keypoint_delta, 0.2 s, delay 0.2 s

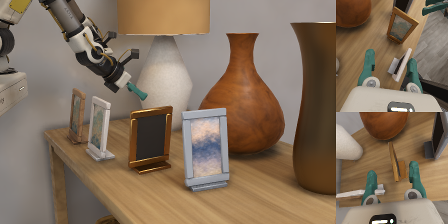R -98 208 1136, 61 64 48, 50 16 -85, 72. L -208 171 1388, 54 67 -51, -68 0 -73, 72. Camera 481, 0 23 97, 100 1 0

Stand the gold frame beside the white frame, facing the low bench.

R503512503 L500500500
